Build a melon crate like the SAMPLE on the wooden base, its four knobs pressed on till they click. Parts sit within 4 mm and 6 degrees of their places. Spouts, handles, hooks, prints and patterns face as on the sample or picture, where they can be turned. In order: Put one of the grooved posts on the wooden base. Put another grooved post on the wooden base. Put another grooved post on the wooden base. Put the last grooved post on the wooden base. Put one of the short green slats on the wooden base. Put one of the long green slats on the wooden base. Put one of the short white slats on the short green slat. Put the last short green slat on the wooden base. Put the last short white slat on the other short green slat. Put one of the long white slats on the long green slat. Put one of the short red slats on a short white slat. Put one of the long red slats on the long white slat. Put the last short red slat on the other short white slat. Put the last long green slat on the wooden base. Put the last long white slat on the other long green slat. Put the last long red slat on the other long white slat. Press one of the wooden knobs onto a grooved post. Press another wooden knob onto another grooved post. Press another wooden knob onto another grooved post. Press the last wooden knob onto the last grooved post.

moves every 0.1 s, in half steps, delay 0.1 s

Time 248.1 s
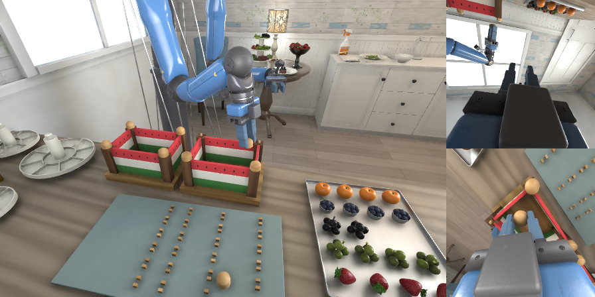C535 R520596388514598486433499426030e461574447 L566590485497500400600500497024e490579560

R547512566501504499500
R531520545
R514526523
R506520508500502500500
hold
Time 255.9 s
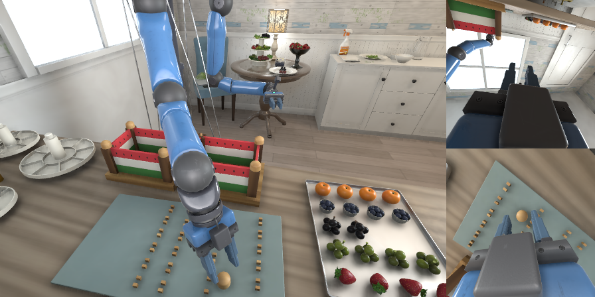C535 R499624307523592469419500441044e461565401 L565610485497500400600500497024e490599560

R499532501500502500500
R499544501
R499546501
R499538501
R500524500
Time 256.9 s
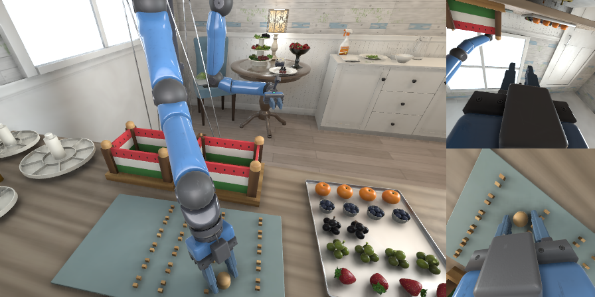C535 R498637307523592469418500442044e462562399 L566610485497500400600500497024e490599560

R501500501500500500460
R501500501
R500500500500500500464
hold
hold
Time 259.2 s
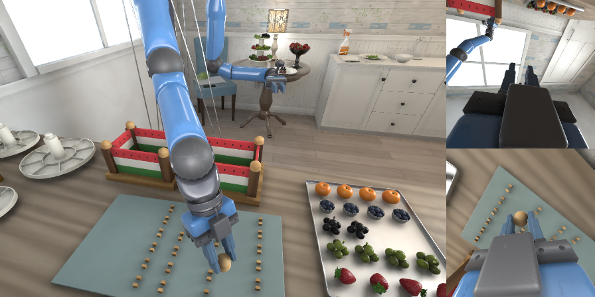C535 R499617307522592469418500442030e462542399 L566590485497500400600500497024e490579560

R497494520
R493488541
R490486561
R490482575
R489480588
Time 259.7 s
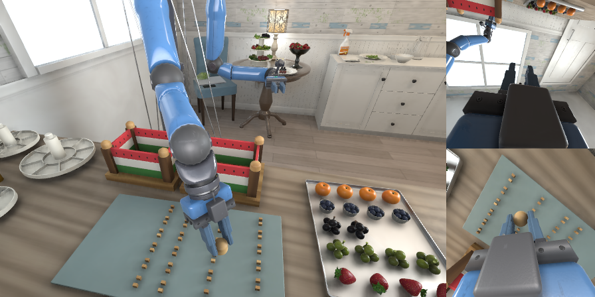C535 R497614317522592469418500442030e459554409 L566590485497500400600500497024e490579560

R485478598
R485478603
R485478603
R485478603
R486478605
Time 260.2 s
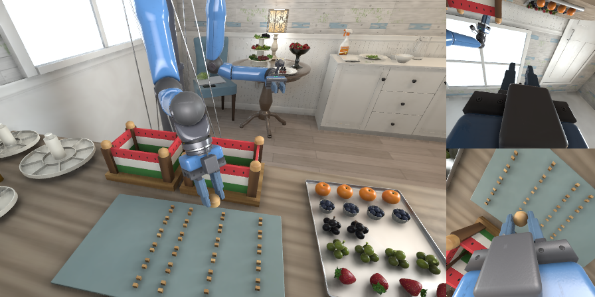C535 R493608344522592468418500442030e453571433 L566590485497500400600500497024e490579560

R486478605
R485478603
R485478603
R485478603
R485478603
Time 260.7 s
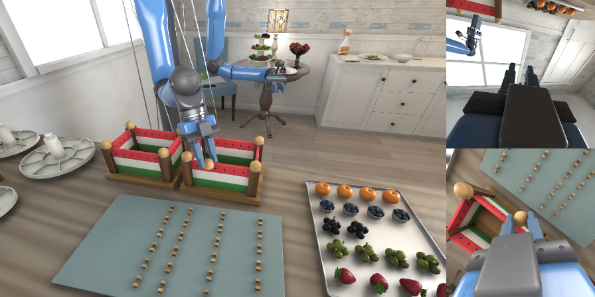C535 R488602372522592468418500442030e446579456 L566590485497500400600500497024e490579560

R486478605
R486478605
R485478603
R485480595
R487484581
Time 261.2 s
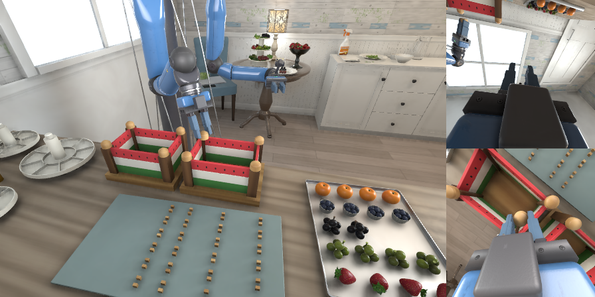C535 R484596401522592468418500442030e435579478 L566590485497500400600500497024e490579560

R490490558500510500500
R493494535500522500500
R494500523501530499500
R496504518501534499500
R494508517500536500500
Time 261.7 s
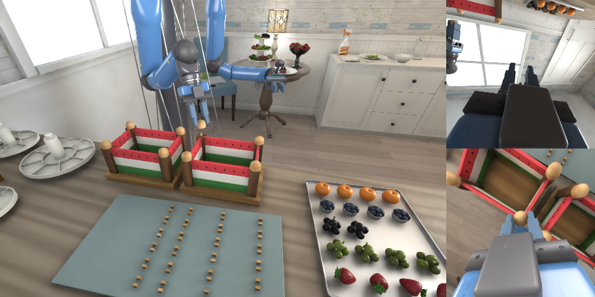C535 R481594413517592465409501458030e425577487 L566590485497500400600500497024e490579560

R494512514500536500500
R494516511500536500500
R494516508501536501500
R496520504501530501500
R499524501500522500500
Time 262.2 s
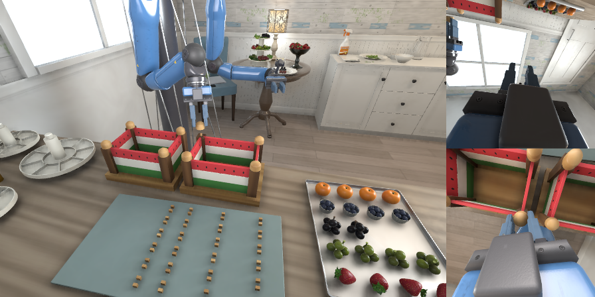C535 R480598417503592462400500491030e421577485 L565590485497500400600500497024e490579560

R499516501499512499500 L500500500
R499506501500504500500
hold
hold
R500500500
R503506500
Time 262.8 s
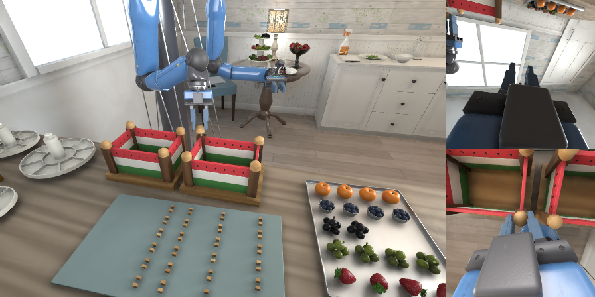C535 R480601417500592461400500499030e420577484 L565590485497500400600500497024e490579560

R504512501
R503510500499500499500
R500506500
R500508500
R500512500
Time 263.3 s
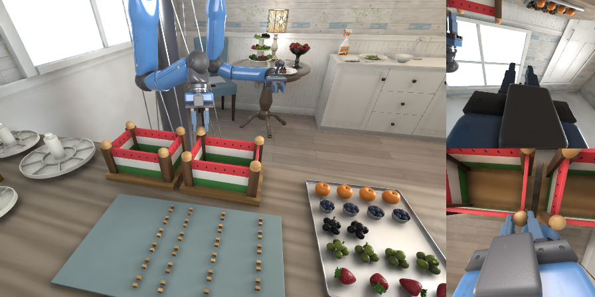C535 R480603417501592461400501499030e419576485 L566590485497500400600500497024e490579560

R500514500
R500514500
R500512500
R500518500
hold
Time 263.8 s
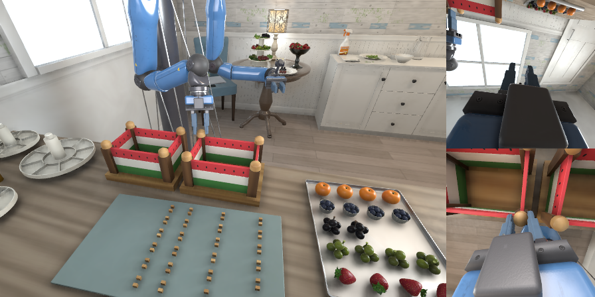C535 R480606417501592460400501499030e418576485 L565590485497500400600500497024e490579560

hold
R499510499
R499504499
hold
hold
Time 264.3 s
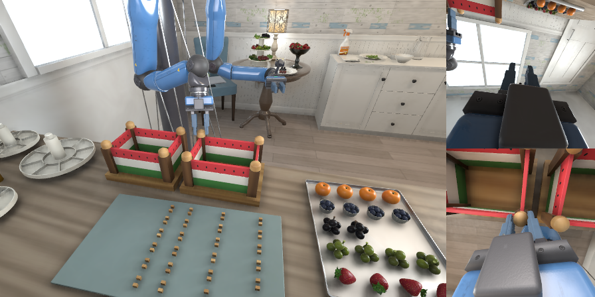C535 R480606417501592460400501499030e418576485 L566590485497500400600500497024e490579560

hold
R499502501
R500502503501500501514
R499500501
hold
R500500500
